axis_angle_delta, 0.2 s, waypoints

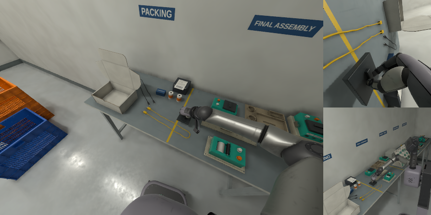R 546 -1 67, 41 -10 -90, 24 97 0, 2, tips 12 28 105, 14 49 106, 5 37 57, -8 35 50. Base. Camera 125 23 622, 61 19 -77, 30 -95 0

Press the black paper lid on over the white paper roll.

position: -3.5 -5.9 1.3; rotation: 0.07 0.04 1.00 1.0; gripper: 0.0; thumb: 0.1 0.7 -0.2; index: 0.1 -0.7 -0.2; middle: 0.0 0.0 -0.1; ring: 0.0 0.0 0.0
base: 0.0 0.0 0.0
